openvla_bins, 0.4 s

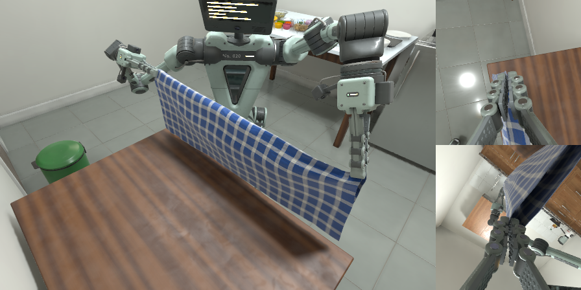R -205 -237 821, 73 48 -49, 59 -9 80, 1. L 262 42 468, 9 98 18, -69 19 -70, 2. Camera 1339, 2 -77 -63

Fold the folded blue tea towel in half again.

131 127 131 126 127 131 0 131 127 132 134 132 122 0
